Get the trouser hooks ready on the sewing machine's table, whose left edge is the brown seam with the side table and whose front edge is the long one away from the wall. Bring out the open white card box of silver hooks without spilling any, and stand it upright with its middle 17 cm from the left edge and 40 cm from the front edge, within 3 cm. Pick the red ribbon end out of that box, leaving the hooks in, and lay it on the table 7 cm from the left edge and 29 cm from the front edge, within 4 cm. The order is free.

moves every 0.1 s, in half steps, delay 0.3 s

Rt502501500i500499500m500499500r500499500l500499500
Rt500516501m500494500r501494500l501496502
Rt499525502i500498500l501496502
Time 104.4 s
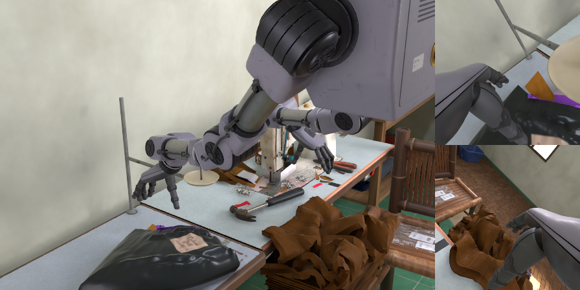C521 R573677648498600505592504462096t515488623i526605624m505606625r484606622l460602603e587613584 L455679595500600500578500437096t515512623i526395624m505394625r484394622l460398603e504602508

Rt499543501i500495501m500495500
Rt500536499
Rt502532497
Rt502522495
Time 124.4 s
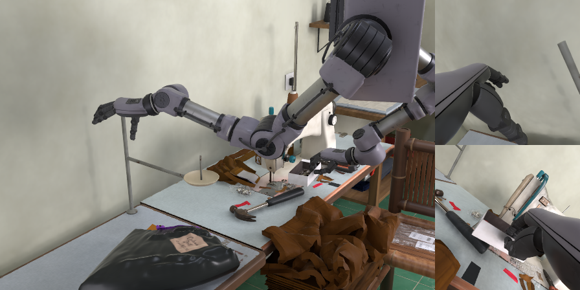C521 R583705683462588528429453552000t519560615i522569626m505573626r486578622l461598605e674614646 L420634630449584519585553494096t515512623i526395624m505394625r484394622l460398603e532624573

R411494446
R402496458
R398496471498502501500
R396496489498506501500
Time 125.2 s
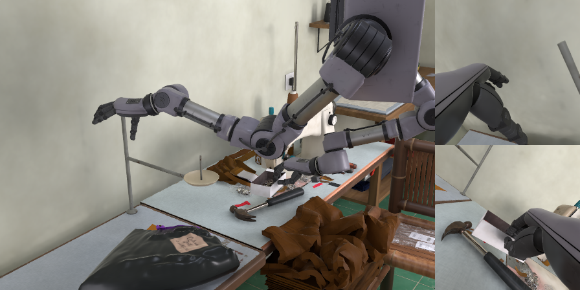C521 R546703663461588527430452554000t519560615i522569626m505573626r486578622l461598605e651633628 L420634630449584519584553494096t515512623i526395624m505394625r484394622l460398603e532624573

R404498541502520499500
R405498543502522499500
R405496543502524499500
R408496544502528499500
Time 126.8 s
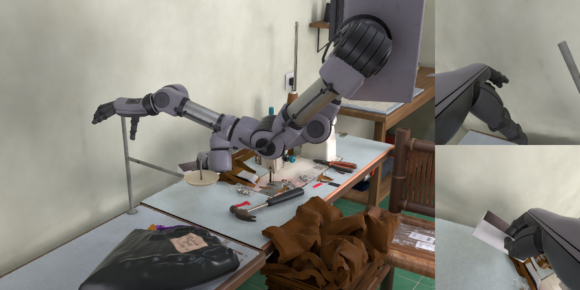C521 R482701686490588547476452584000t519560615i522569626m505573626r486578622l461598605e571640636 L420634630449584519584553494096t515512623i526395624m505394625r484394622l460398603e532624573

hold
R500508500e500510500 L500510500e500510500
R500524500e500526500 L500524500e500526500
R500542500e500540500 L500542500e500540500
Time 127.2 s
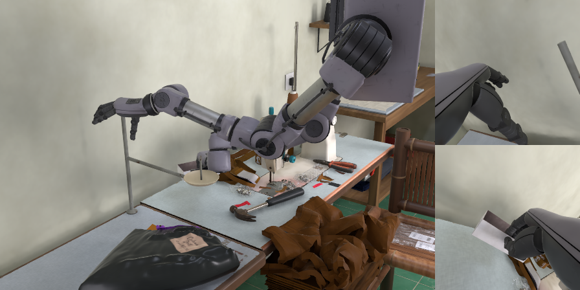C521 R483701686490588547476452584000t519560615i522569626m505573626r486578622l461598605e572640636 L420634630449584519584553494096t515512623i526395624m505394625r484394622l460398603e532624573

R502552499e496544502 L502552499e502546499
R500552500e496542502 L500554500e502546499
R498548501e496542502 L500548500e502544499
R498544501e500542500 L500542500e500542500
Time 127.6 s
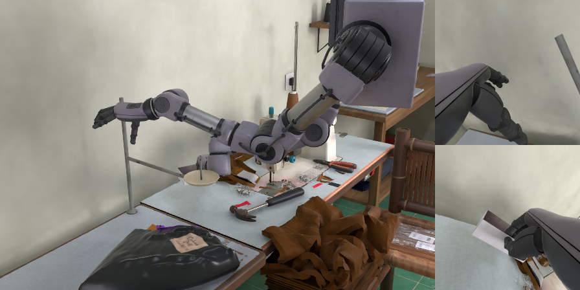C521 R483707686490588547476452584000t519560615i522569626m505573626r486578622l461598605e571647636 L420641630449584519585553494096t515512623i526395624m505394625r484394622l460398603e532631573

R500542500e500544500 L500542500e500542500
R500534500e505544497 L500534500e498540501
R500520500e507538496 L500520500e498532501
hold
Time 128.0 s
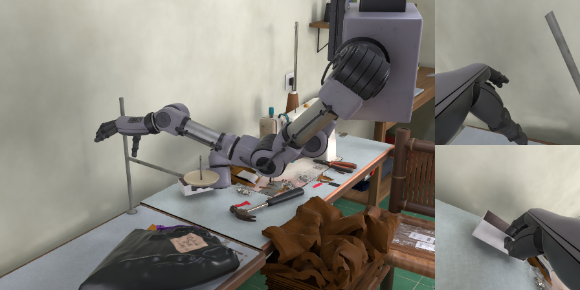C521 R483717686490588547476452584000t519560615i522569626m505573626r486578622l461598605e571655636 L420651630449584519585553494096t515512623i526395624m505394625r484394622l460398603e533640573

hold
L498500501
hold
Rt499495503i499491498m500504500r500504500
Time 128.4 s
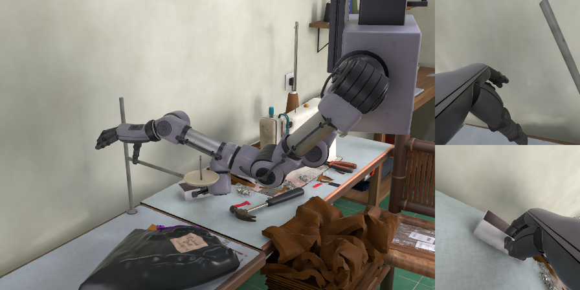C521 R483721686490588547476452584000t519560615i522569626m505573626r486578622l461598605e572660636 L420654630449584519584553494096t515512623i526395624m505394625r484394622l460398603e532645573

Rt495471512i501516501m500515501r499515500
Rt493454512i502519501m500516501
Rt494452508m500515500
Rt498487502i502516498m500509499
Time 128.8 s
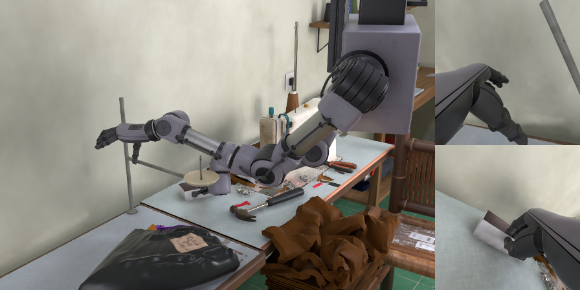C521 R483721686490588547476452584000t519558616i522568626m505575626r486580622l461598605e572660636 L420654630449584519584553494096t515512623i526395624m505394625r484394622l460398603e532644573

Rt501509499i501509498r500501500
Rt504526495i500505499m500501499
Rt504524495
Ri500499500
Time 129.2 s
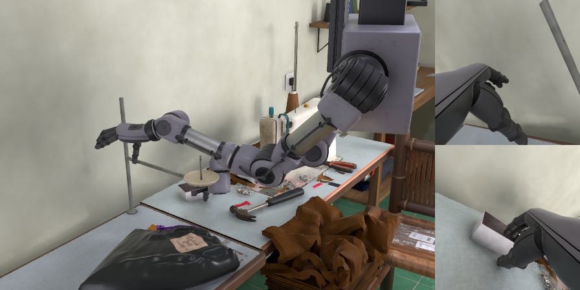C521 R482720687489588547476452584054t512523627i524591626m505593626r485593622l461598605e572660636 L420654630449584519584553494096t515512623i526395624m505394625r484394622l460398603e532644573

Rt501506498
hold
hold
hold
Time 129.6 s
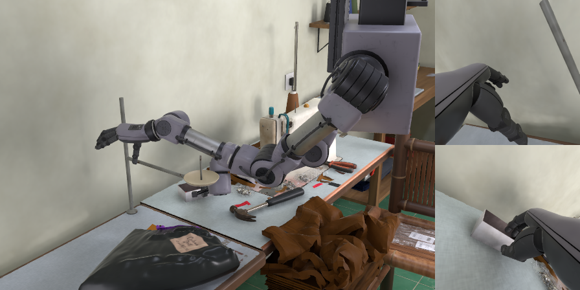C521 R482721687490588547476452584030t517548622i525593626m505593625r485593622l461598605e572660636 L420654630449584519584553494096t515512623i526395624m505394625r484394622l460398603e532644573

R500484500
R500466500
R500444500
R500448500
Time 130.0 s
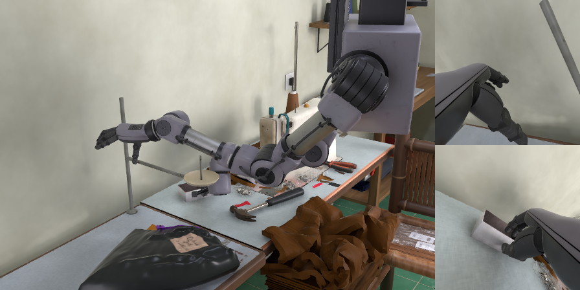C521 R483720687490588547476452584029t517549622i525593626m505593625r485593622l461598605e572660636 L420654630449584519585553494096t515512623i526395624m505394625r484394622l460398603e532644573

R500468500
hold
hold
hold
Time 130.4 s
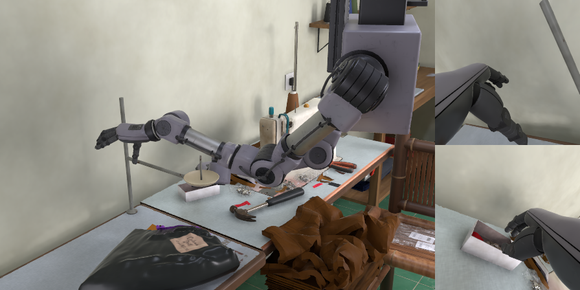C521 R483711686490588547476452584029t517549622i525593626m505593625r485593622l461598605e575661634 L420654630449584519585553494096t515512623i526395624m505394625r484394622l460398603e532644573

Rt504493502i499485500m500485500r501485500l503488504
Rt503491503i498483501m500488502r501484501l503484505
Rt503491502i498484500m500482497r502482499l503484504
Rt501494502i499486500m500482496r502482497l503484502
Rt500497501i499488499m500482495r502482496l503484501
